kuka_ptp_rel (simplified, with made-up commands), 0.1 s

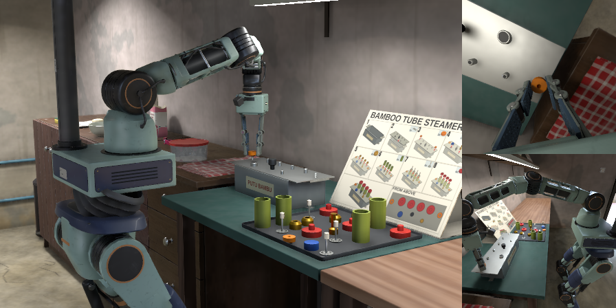R joints -2 72 64 60 -61 78 -163, 601 306 908, 0 0 -100, -61 79 0, 30. Torso joints 373. Base. Camera -650 -1540 1283, 53 83 -17, 84 -54 -1

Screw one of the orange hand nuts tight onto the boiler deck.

PTP_REL {A1 -0.01, A2 -0.15, A3 0.05, A4 -0.08, A5 0.11, A6 0.17, A7 -0.06}
GRIP(24.4)
